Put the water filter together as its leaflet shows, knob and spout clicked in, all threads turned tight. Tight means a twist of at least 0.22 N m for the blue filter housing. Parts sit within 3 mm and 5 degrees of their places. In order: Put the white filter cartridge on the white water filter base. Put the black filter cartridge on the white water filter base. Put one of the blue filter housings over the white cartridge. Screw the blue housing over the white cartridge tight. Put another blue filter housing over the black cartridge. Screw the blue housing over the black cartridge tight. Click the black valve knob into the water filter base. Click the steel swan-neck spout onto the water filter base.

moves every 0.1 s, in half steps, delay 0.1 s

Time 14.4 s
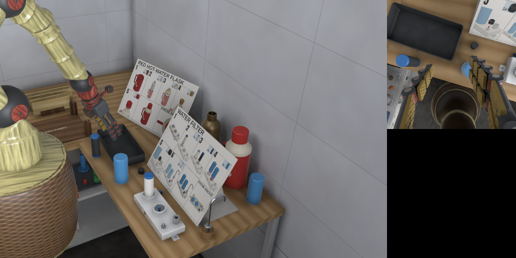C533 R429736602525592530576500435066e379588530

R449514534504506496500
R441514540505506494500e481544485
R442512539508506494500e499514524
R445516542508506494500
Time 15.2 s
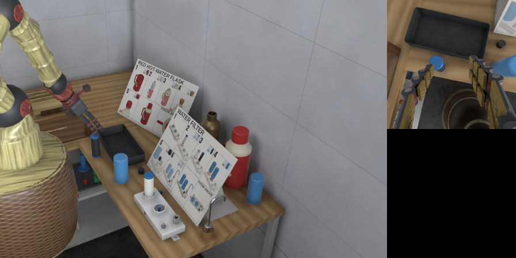C533 R407744620535587534570499429066e374599534

R477532528507502495500
R492520514504502498500
hold
hold
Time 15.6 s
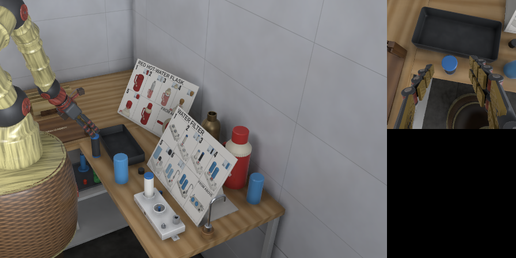C533 R402750626539585536569499427066e373603545

hold
hold
R499498499
R499508501500500500494
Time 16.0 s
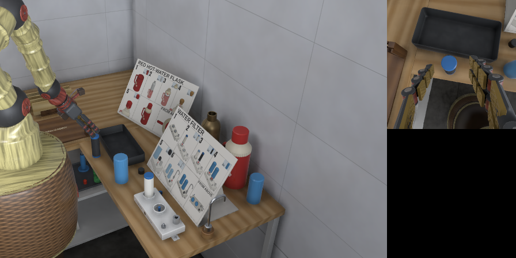C533 R403750625538585536569500427066e373603545

R502528507
R506548514
R511560518
R512560517
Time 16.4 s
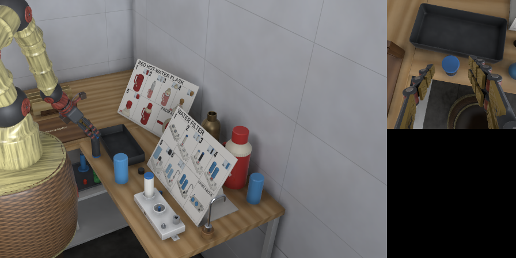C533 R404757628539585536568500427060e373606552

R513552512
R513542509
R510532507
R506520503
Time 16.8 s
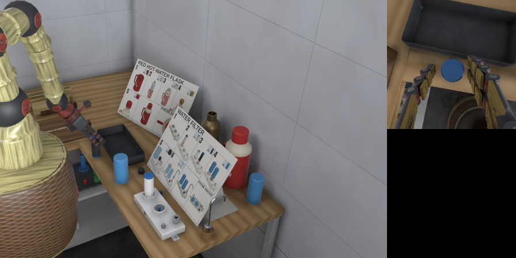C533 R407769631539585535568499427060e375614563

hold
R500498500
hold
R500498497501500499464
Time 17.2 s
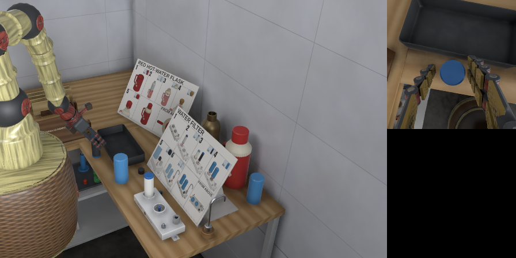C533 R407771632539585536569500427060e376616565

hold
hold
hold
hold
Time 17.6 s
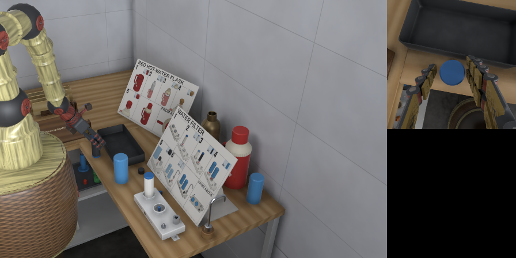C533 R407771632539585536568500427053e376617565

hold
hold
hold
hold
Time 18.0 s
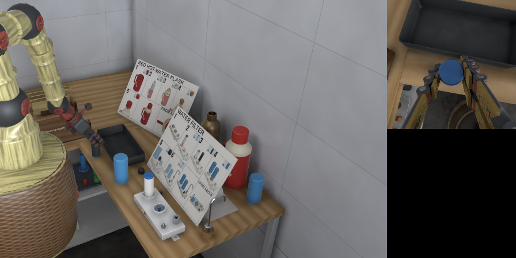C533 R407771632539585536568500427034e376617565

hold
hold
hold
hold
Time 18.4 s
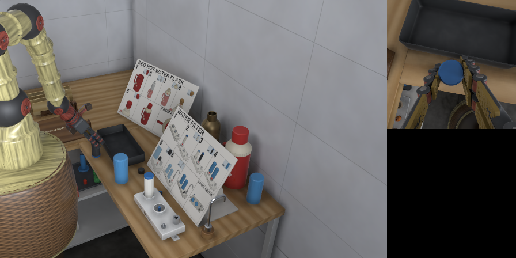C533 R407771632539585536568500427033e376617565

hold
hold
hold
R498494496
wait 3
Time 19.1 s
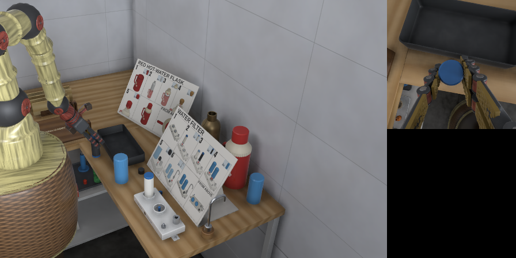C533 R407771631539585536568500427033e376616565

R499466499
R499434499500502500500
R500404500500508500500
R501392496500512500500
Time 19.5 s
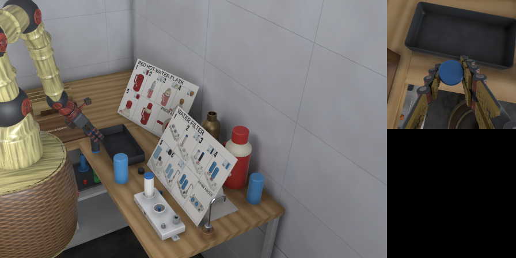C533 R407762632539585536568500427033e376611563

R501384499500516500500
R504386496497518500500
R516390485497520500500
R533398470499522499500
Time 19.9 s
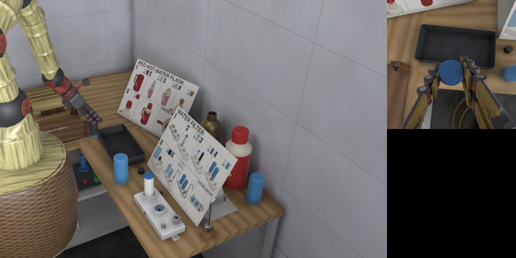C533 R408739631542585532560500420033e374592559

R555418450500522500500
R571440435499522499500
R582464423499524499500
R585478423499524499500
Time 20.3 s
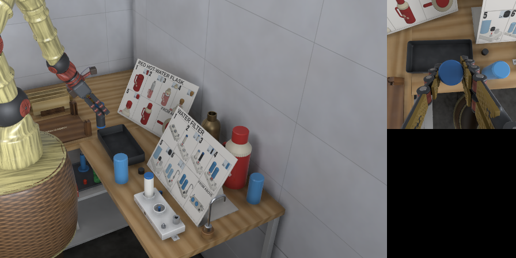C533 R420724621546585525547501412033e377578550

R585488420500526497500
R582492418500526497500
R577496414499526499500
R573496410499526499500
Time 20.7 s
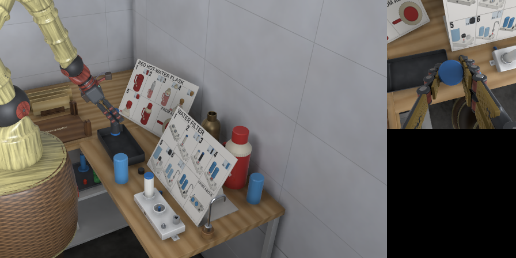C533 R437723605550585517531501405033e381576543

R567496404499526499500
R563496400500526497500
R558496396500526497500
R553496393499526499500
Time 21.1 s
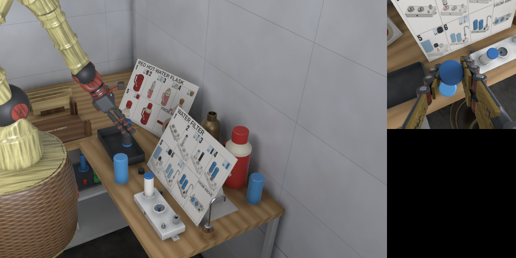C533 R451723586552585508515501401033e383575537

R546496392499524499500
R540498390499524499500
R537502387499524499500
R535506388499524499500
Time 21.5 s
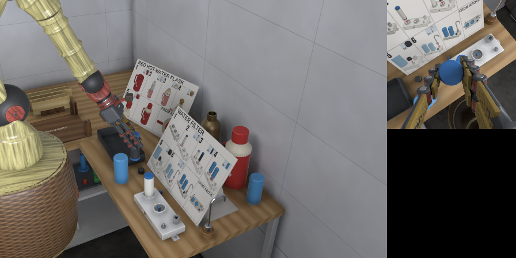C533 R460723567552585501500501400033e384575530

R534520393497522497500e518518489
R530536400497522497500
R521564424499520499500
R514584453499518499500
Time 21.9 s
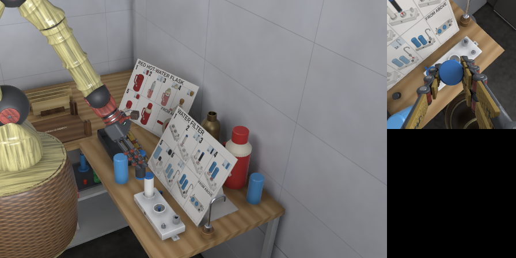C533 R468729543552585492483501401033e386579526

R506592476499516499500
R507582490499514499500
R511564497501508499500e545554522
R515546498501504499500
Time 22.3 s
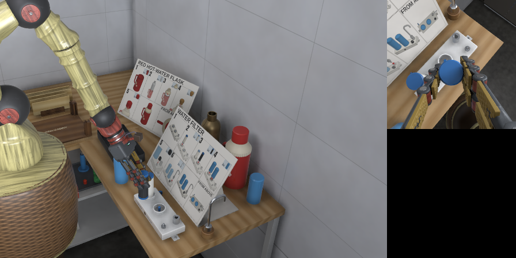C533 R471748539551585485473499404033e394594529

R511524497
R503506497500502500500
R497498497
hold
